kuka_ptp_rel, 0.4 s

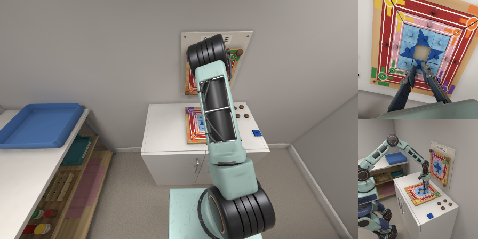R joints -13 53 -30 90 34 46 119, 576 -73 847, 0 0 -100, -50 87 0, 21. Torso joints 378. Base. Camera -3 133 1509, 63 -1 -77, -2 -100 0

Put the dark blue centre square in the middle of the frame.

PTP_REL {A1 5.11, A2 -3.73, A3 -0.30, A4 2.71, A5 -1.67, A6 0.68, A7 -7.72}
GRIP(27.7)
